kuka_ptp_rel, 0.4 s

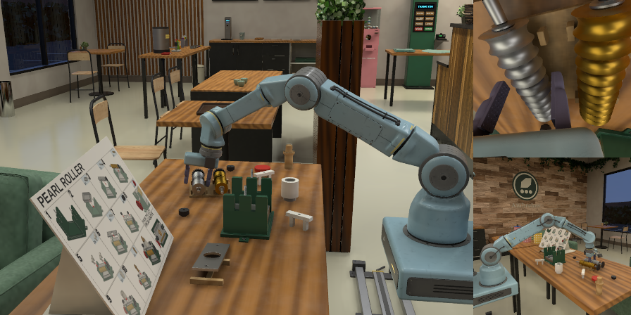R joints 12 57 -14 64 4 62 -150, 715 -201 30, 16 4 -99, -96 -21 -17, 57. Torso joints 495. Base. Camera 399 1298 547, 14 -95 -27, -99 -14 0

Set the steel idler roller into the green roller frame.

PTP_REL {A1 0.03, A2 0.50, A3 0.13, A4 -0.36, A5 0.03, A6 -0.21, A7 0.19}
